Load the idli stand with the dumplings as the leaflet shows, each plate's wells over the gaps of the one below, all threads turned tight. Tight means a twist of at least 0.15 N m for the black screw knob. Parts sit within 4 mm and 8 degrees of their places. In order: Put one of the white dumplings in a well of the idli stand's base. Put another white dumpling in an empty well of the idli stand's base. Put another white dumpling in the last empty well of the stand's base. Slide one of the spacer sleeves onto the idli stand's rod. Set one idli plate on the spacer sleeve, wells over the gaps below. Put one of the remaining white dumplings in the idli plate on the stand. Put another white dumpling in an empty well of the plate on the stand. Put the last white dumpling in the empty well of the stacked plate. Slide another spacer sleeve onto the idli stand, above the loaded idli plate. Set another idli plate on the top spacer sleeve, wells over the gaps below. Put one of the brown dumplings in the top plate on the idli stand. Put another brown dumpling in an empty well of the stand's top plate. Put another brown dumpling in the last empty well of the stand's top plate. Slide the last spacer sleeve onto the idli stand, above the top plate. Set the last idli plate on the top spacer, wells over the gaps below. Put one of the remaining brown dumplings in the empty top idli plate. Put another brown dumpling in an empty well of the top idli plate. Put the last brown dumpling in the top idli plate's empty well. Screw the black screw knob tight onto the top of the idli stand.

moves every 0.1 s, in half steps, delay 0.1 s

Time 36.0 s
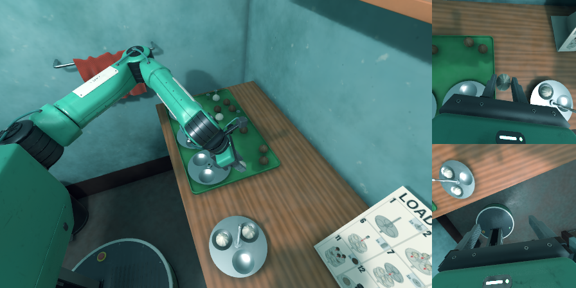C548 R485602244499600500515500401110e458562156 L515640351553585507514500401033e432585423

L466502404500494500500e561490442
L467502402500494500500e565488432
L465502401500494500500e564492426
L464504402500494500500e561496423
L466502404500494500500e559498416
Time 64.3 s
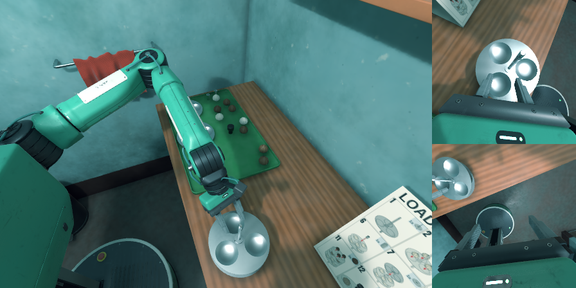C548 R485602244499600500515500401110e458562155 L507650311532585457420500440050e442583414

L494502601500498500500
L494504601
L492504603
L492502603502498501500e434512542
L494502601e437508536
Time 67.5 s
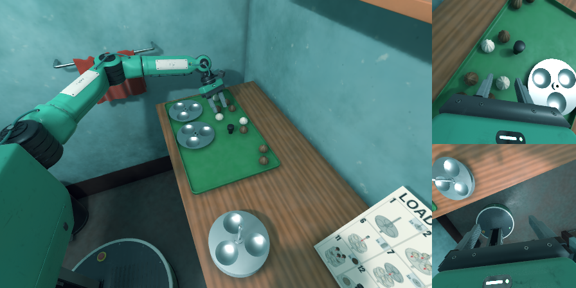C548 R485601244499600500515500401110e458562156 L500659450535585461425500433050e392598442

L499496494
hold
hold
L498496499
L497504500
L494518501
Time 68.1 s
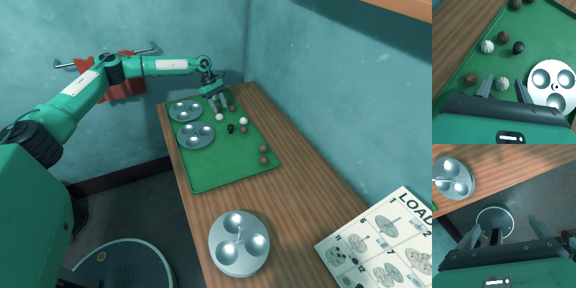C548 R485601244499600500515500401110e458562156 L500658450535585461425500433050e392598442

L492530501
L493536502
L496532499
L497528497e514502499
L497520497
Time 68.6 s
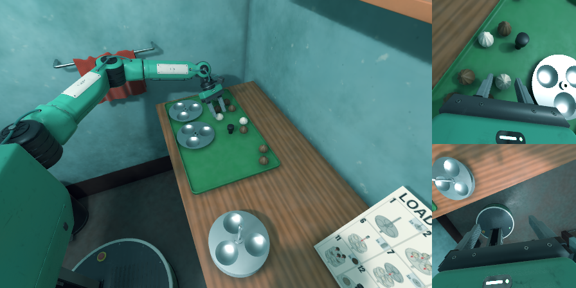C548 R485601244499600500515500401110e458562156 L499667450535585461425500433050e392600442

hold
L498500499
L498496499500500500497
hold
L498496499500498500497
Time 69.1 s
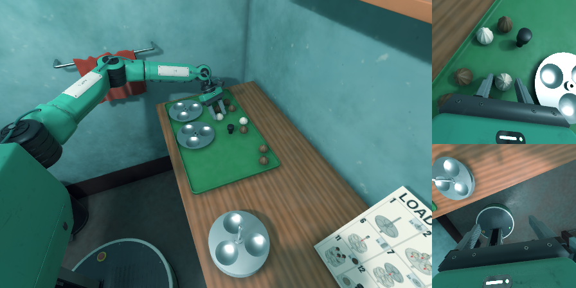C548 R485602244499600500515500401110e458562155 L499670450535585460425500434047e393600442

hold
L498498499500500500497
hold
L498498496500500500497
hold
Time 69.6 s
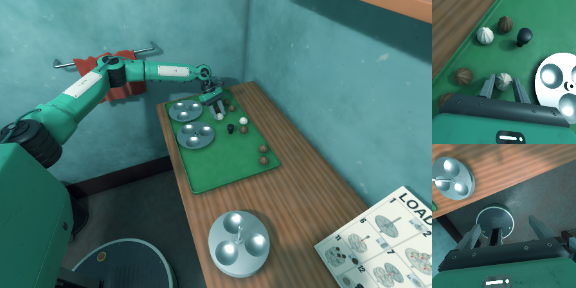C548 R485601244499600500515500401110e458562155 L499670450535585460426500433041e393600442

L498494499
L498476499500500500497
L499452494
L499432476
L501424452500500500497
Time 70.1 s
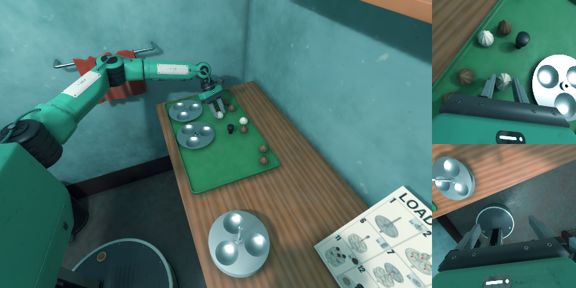C548 R485602244499600500515500401110e458562155 L499665450535585460426500433037e392599442

L501442423
L501468402
L501484392500502500497
L503486390e498492499
L503488390500500500500e507486498
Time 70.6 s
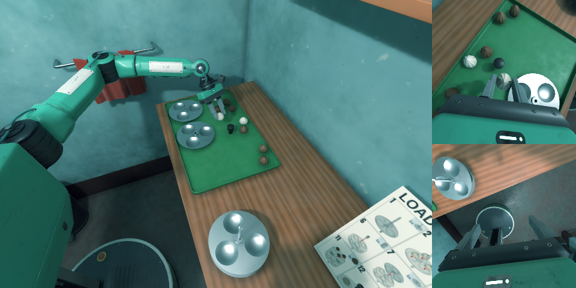C548 R485601244499600500515500401110e458562155 L500653429535585461426500433035e387596443

L501488389
L500488391500500500497
L503488390
L503488390
L503490390
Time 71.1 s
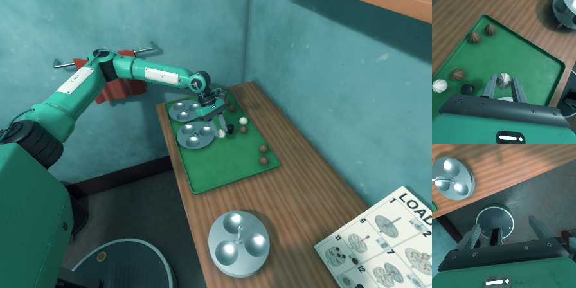C548 R485601244499600500515500401110e458562156 L501650399535585461426500433033e390594442

L501490392e543482489
L501490392
L501488392
L501488389
L501488392
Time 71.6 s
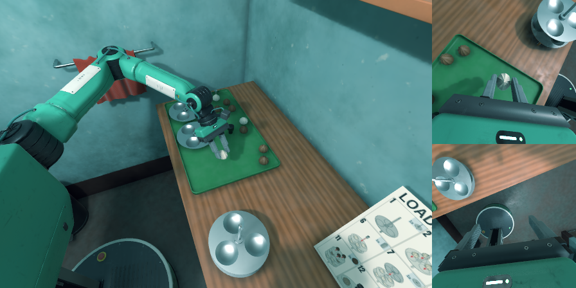C548 R485601244499600500515500401110e458562156 L501648370535585461426500433033e402590439

L501488392e571478468
L503490393e571474465
L501490392
L501488392
L503488393
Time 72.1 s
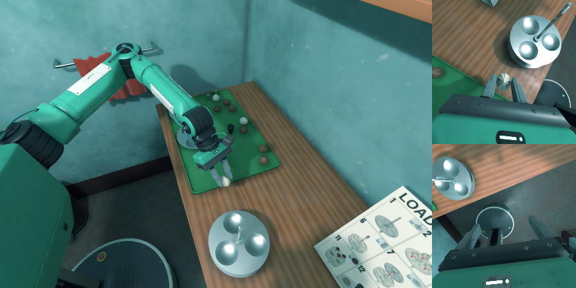C548 R485602244499600500515500401110e458562156 L502646340535585461426500433033e421585430

L510496397e578482440
L517504405
L520510429
L522514458
L514510480
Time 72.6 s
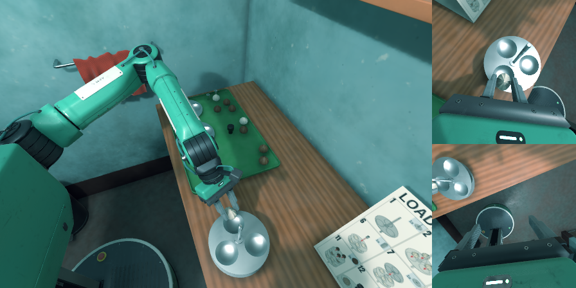C548 R485602244499600500515500401110e458562156 L506646314535585461425500433033e440581415

hold
hold
hold
hold
hold
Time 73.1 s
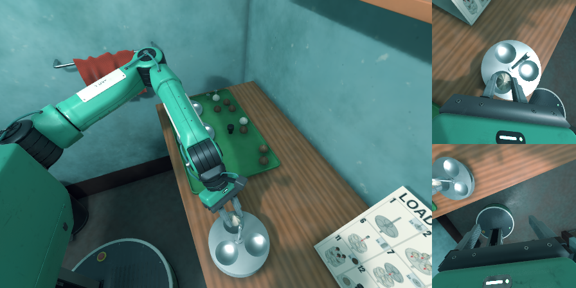C548 R485602244499600500515500401110e458562155 L508648311535585460425500433033e443582413

L497498503
L496500505
hold
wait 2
L498512499
L498526499
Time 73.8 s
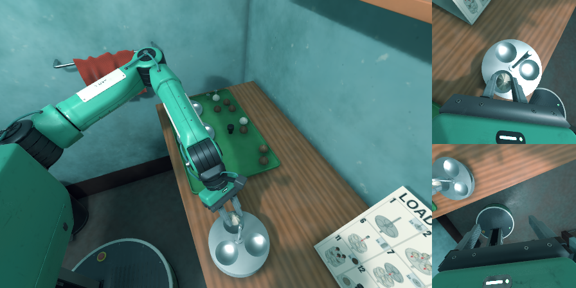C548 R485602244499600500515500401110e458562155 L508648312535585460425500433033e442582413

L498530499
L498526499501500498504
L497514500
L497502500500500500503
hold
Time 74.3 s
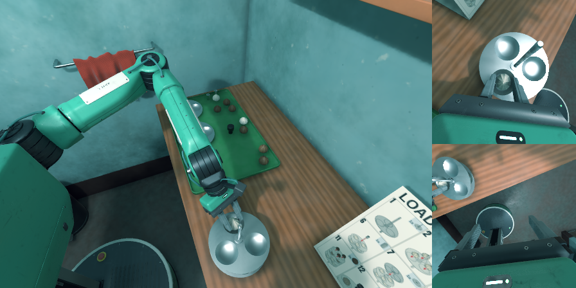C548 R485602244499600500515500401110e458562155 L508655311535585461425500433037e444586413

L497498500500500500507
hold
L497496503
L490480512e488488511
L482464524500498500503e476478519
